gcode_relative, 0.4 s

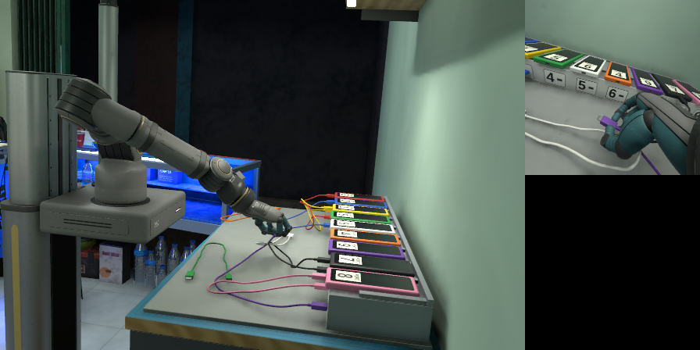R 476 -37 910, 18 47 -87, 96 -26 5, 0, tips 15 32 90, 15 54 91, 6 37 53. Base. Camera 618 -1150 1250, -16 97 -17, 98 17 6

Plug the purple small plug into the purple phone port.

G91 G1 X17.4 Y-35.9 Z13.4 A0.1 B0.6 C-25.5 S0.6
